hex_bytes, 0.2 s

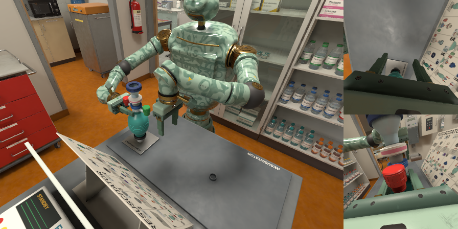R -143 433 589, 80 0 -60, -60 0 -80, 42. L -6 432 489, 0 100 0, -62 0 -78, 69. Base. Camera 625, 1 61 79, 100 -2 0

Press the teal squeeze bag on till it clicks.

85C7FE7FE7FF8057EF9DC800800800800800800608800800800
